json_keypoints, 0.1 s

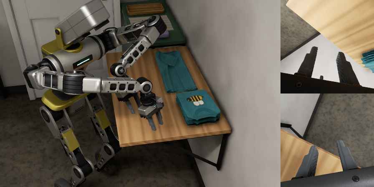R 549 51 146, 34 7 -94, 0 -100 -7, 38. L 402 65 146, 47 6 -88, 0 100 7, 38. Base. Camera 1221 -761 1186, -54 56 -63, 72 69 0
{"right": {"points": [507.6, 42.7, 258.9, 548.6, 79.4, 148.5, 548.7, 21.9, 144.4]}, "left": {"points": [345.9, 57.7, 251.9, 402.3, 94.1, 148.3, 402.4, 36.4, 144.2]}, "base": [0.0, 0.0, 0.000]}

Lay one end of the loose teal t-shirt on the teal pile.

{"right": {"points": [507.6, 42.7, 258.9, 548.6, 79.5, 148.4, 548.7, 22.0, 144.4]}, "left": {"points": [345.7, 57.6, 252.0, 402.1, 94.0, 148.4, 402.2, 36.2, 144.3]}, "base": [2.9, 0.0, 0.023]}
